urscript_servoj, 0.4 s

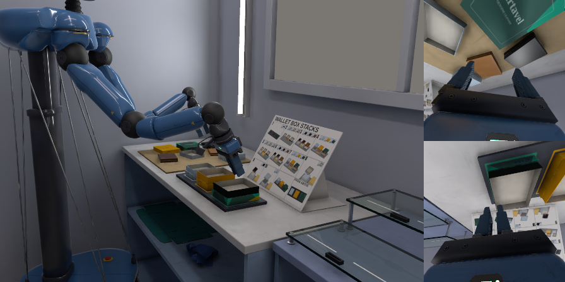R joints 30 45 64 20 -92 -51, 686 -472 131, 40 17 -90, -42 91 -1, 16. L joints 19 20 102 17 -104 -37, 586 321 107, 37 -17 -91, 42 91 0, 85. Torso joints 637. Base. Camera 547 -1752 513, 4 98 -21, 100 -4 1
servoj([0.5163, 0.7792, 1.1086, 0.3502, -1.6021, -0.8868]) # right
rq_move(213) # right
servoj([0.3248, 0.3502, 1.7840, 0.2885, -1.8115, -0.6427]) # left
rq_move(25) # left
set_torso([0.637])
set_base([0.000, 0.000, 0.0000])

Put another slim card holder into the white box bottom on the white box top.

servoj([0.5163, 0.7814, 1.1069, 0.3511, -1.6035, -0.8863]) # right
servoj([0.3861, 0.4879, 1.5342, 0.3333, -1.8437, -0.9989]) # left
set_base([0.000, 0.000, 0.0003])
